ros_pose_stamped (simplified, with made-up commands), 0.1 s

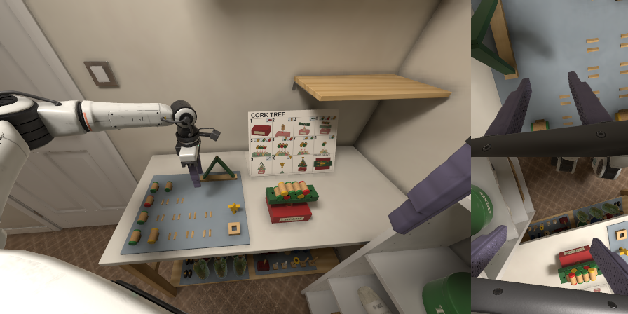R 310 -200 384, 0 0 -100, 0 100 0, 128. L 477 302 118, 0 0 -100, -91 -42 0, 57. Base. Head 20 41. Camera 149 29 570, 71 26 -66, 35 -94 0
right_pose: {position: {x: 0.3097, y: -0.2000, z: 0.3839}, orientation: {x: 0.000, y: -1.000, z: -0.001, w: 0.000}}
right_gripper: {position: 0.1280}
left_pose: {position: {x: 0.4772, y: 0.3020, z: 0.1183}, orientation: {x: 0.842, y: -0.539, z: 0.002, w: 0.002}}
left_gripper: {position: 0.0570}
base: {forward: 0.0000, left: 0.0000, turn_left: 0.000}
head: {pan: 0.354, tilt: 0.714}

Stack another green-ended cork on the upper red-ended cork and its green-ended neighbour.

right_pose: {position: {x: 0.3099, y: -0.2003, z: 0.3838}, orientation: {x: 0.000, y: -1.000, z: 0.000, w: 0.000}}
left_pose: {position: {x: 0.4704, y: 0.3549, z: 0.1053}, orientation: {x: 0.843, y: -0.539, z: 0.000, w: 0.000}}
base: {forward: -0.0002, left: 0.0000, turn_left: 0.000}
